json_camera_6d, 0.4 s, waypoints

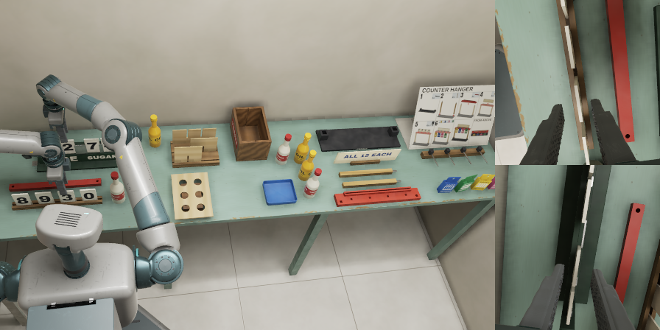R -703 -115 1845, -13 57 81, 16 82 -55, 36. L -680 80 1779, -13 57 81, -16 -82 55, 36. Base. Camera 1699, 13 -57 -81
{"right": {"position": [-0.703, -0.115, 1.845], "rotation": [0.979, -0.062, 0.195, 0.162, 0.818, -0.551], "gripper": 0.036}, "left": {"position": [-0.680, 0.080, 1.779], "rotation": [-0.979, 0.059, -0.195, -0.159, -0.818, 0.552], "gripper": 0.036}, "base": [0.000, 0.000, 0.000]}

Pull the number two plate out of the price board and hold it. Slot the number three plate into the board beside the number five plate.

{"right": {"position": [-0.707, -0.098, 1.869], "rotation": [0.979, -0.064, 0.194, 0.163, 0.818, -0.552], "gripper": 0.036}, "left": {"position": [-0.685, 0.097, 1.802], "rotation": [-0.979, 0.060, -0.194, -0.160, -0.818, 0.552], "gripper": 0.036}, "base": [0.000, 0.000, 0.000]}
